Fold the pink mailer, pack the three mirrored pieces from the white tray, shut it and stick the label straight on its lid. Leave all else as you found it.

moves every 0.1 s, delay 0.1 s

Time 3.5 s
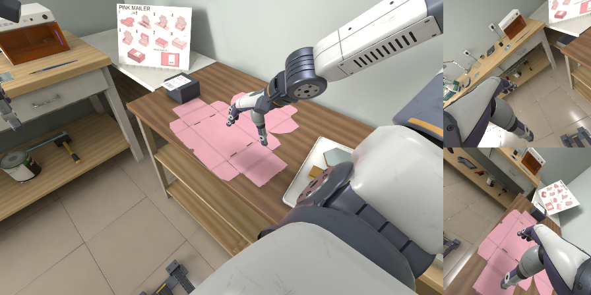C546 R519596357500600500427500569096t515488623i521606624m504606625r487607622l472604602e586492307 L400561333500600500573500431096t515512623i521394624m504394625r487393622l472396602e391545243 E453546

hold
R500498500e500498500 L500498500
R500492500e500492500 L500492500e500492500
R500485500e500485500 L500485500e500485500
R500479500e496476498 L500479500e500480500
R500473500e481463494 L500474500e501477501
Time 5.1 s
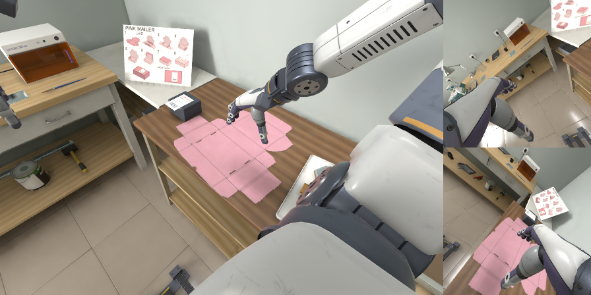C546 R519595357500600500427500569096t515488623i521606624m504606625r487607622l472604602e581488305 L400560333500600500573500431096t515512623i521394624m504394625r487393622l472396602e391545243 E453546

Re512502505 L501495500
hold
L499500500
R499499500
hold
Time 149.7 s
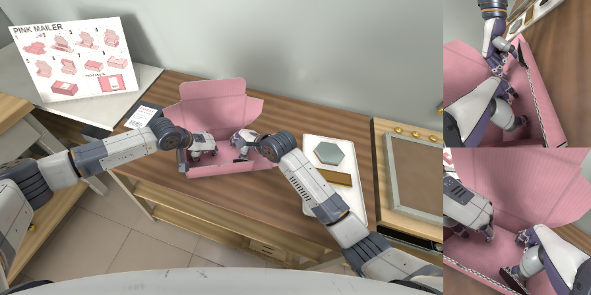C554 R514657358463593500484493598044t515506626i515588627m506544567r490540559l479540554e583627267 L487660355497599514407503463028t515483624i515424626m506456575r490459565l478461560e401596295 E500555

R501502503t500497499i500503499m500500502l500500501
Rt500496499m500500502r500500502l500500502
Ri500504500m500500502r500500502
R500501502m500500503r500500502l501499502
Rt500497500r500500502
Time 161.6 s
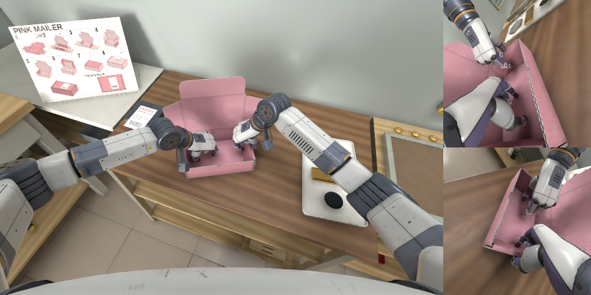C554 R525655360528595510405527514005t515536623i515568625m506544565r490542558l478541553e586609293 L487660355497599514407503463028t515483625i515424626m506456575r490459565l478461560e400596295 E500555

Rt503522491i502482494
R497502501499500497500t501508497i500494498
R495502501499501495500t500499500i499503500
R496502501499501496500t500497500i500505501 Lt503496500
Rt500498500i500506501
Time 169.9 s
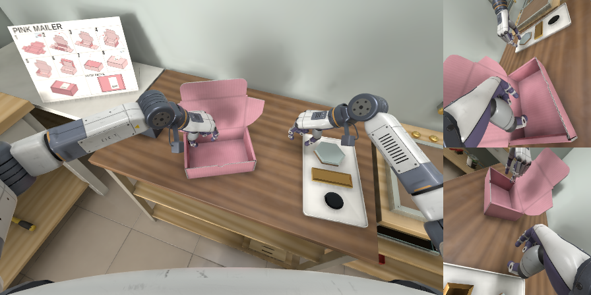C555 R571642359499600507412496547022t515521624i515573625m507543574r490540566l479539560e615604271 L488637354498599514407504463028t515483624i515424626m506456575r490459565l478461560e396587297 E500555

R559507500497514501500
R558507500497514501500
R554507500497513501500
R534504500498508500500
hold
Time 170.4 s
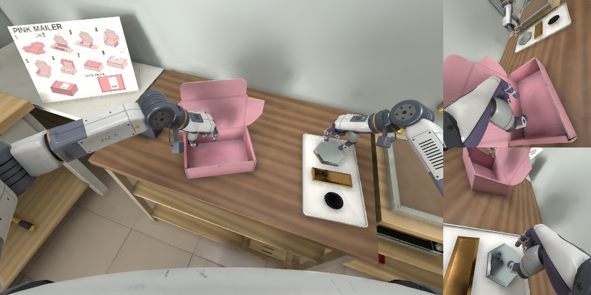C555 R601646359498600501426497567022t515521624i515573625m507543574r490540566l479539560e622600264 L488637354498599514407504463028t515483624i515424626m506456575r490459565l478461560e396587297 E500555

R500500500500501499500
hold
hold
hold
hold
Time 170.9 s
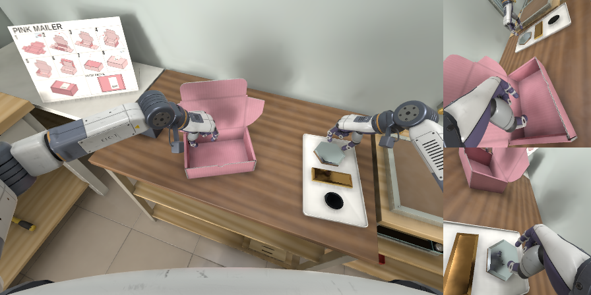C555 R602646359498600501427498568022t515521624i515573625m507543574r490540566l479539560e623599263 L488637354498599514407503463028t515483624i515424626m506456575r490459565l478461560e396587297 E500555

R500500500
R500499500
hold
hold
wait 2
L501499499500501499500
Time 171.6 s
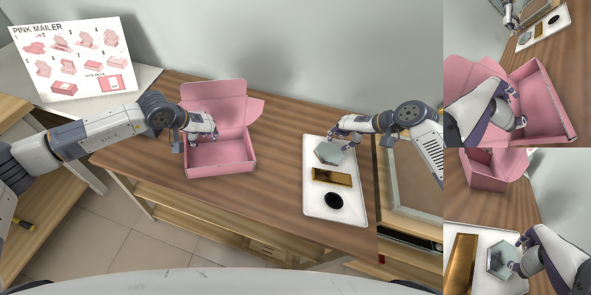C555 R602646359498600501427498568022t515521624i515573625m507543574r490540566l479539560e623599263 L488637354498599514407503463028t515483624i515424626m506456575r490459565l478461560e396587297 E500555

L502498497499502497500
L504496494499503495500
L505493492499504494500
L507490490500506492500e493497496
L508487489500506489500e491496495
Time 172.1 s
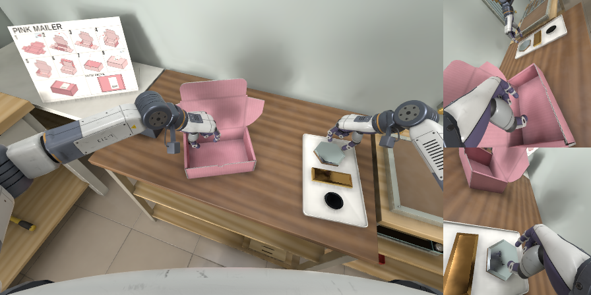C555 R602646359498600501427498568022t515521624i515573625m507543574r490540566l479539560e623599263 L490634351506599513406510468028t515483624i515424626m506456575r490459565l478461560e395587296 E500555

L508484488500506487500e490497493
L508481487500506485500e489498491
L508477488501506484500e488497490
L507473490502504482500e488496489
L505469492503501481500e486496487
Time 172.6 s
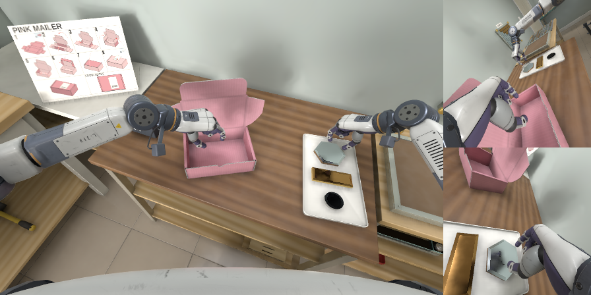C555 R602645359498600501427498568022t515521624i515573625m507543574r490540566l479539560e623599263 L495624345533594512409535479028t515483624i515424626m506456575r490459565l478461560e389585292 E500555

L502467495504499481500e486496487
L498466498504497481500e486496486
L494466502504494482500e486495485
L490466506504490483500e486494484
L485468510504488484500e486493484
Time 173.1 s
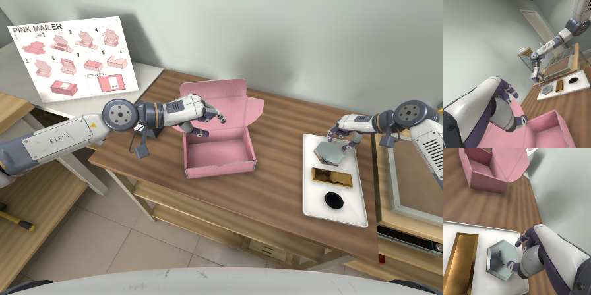C555 R602645359498600501427498568022t515521624i515573625m507543574r490540566l479539560e623599263 L496605344561576522427565478028t515483624i515424626m506456575r490459565l478461560e382582285 E500555

L481472513503485487500e485493483
L477478514501483490500e487494483
L473483515500482493500
L469490515498481496500e487491482
L467497512496481499500e488490483
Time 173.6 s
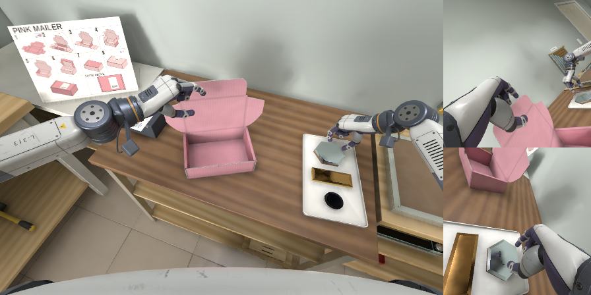C555 R602645359498600501427498568022t515521624i515573625m507543574r490540566l479539560e623599263 L483592352565563544450578462028t515483624i515424626m506456575r490459565l478461560e374578276 E500555

L466505509494481503500e489491483
L467510505492482506500e490491484
L468514501490485507500e490490484
L469518496489487509500e491489485
L471520491488489510500e493490486
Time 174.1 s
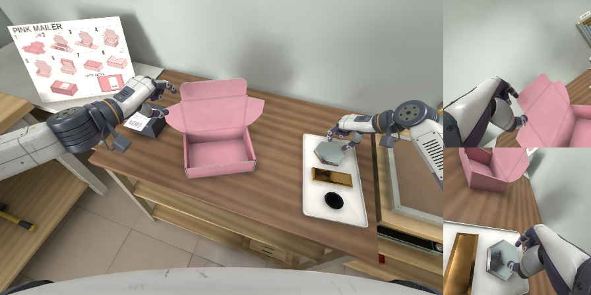C555 R602645359498600501427498568022t515521624i515573625m507543574r490540566l479539560e623599263 L463598355541576551460565435028t515483624i515424626m506456575r490459565l478461560e367571266 E500555

L474521487487492510500e493491486
L478520485487494510500e494492488
L480519483488495510500e496493490
L484517482489497509500e496493491
L486515482489499508500e496492492
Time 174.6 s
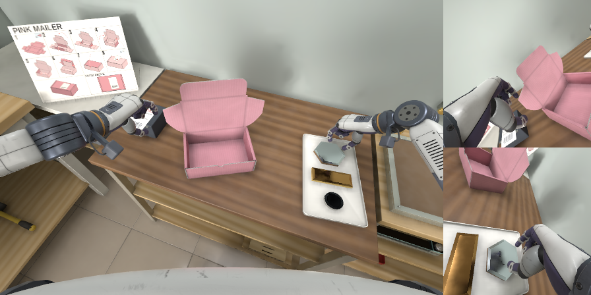C555 R602645359498600501427498568022t515521624i515573625m507543574r490540566l479539560e623599263 L451608348522590537459543420028t515483624i515424626m506456575r490459565l478461560e365568260 E500555

L489512484491500507500e496492493
L491510486492500505500e498496494
L494507489494500504500
L496505493496500503500
L498502497
